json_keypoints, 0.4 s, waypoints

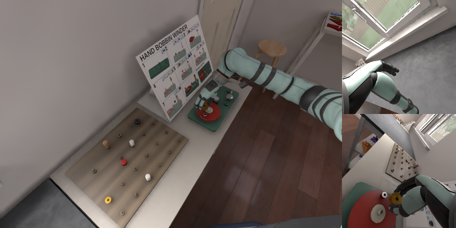R 216 -572 81, 0 0 -100, 89 46 0, 24, tips 13 21 104, 20 58 105, 5 58 105. L 537 159 319, 0 0 -100, -100 0 0, 81, tips 13 10 103, 18 -89 104, 3 -90 105. Base. Camera 402 -136 612, -7 -60 -79, -100 8 3
{"right": {"points": [215.2, -572.2, 200.9, 196.1, -582.5, 80.8, 235.5, -562.2, 81.0], "thumb": [12.6, 20.8, 104.2], "index": [19.6, 57.8, 105.0], "middle": [5.1, 57.6, 104.9]}, "left": {"points": [537.4, 158.3, 438.6, 486.7, 158.5, 318.7, 587.3, 158.6, 318.4], "thumb": [12.8, 10.3, 103.3], "index": [17.8, -89.0, 104.3], "middle": [3.4, -89.5, 105.3]}, "base": [0.0, 0.0, 0.000]}

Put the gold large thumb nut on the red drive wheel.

{"right": {"points": [186.0, -580.6, 195.9, 174.2, -588.6, 75.8, 198.6, -572.0, 75.9], "thumb": [13.7, 27.8, 102.4], "index": [19.5, 55.0, 104.4], "middle": [5.3, 55.2, 104.1]}, "left": {"points": [537.5, 158.3, 438.6, 486.9, 158.5, 318.7, 587.5, 158.6, 318.4]}}
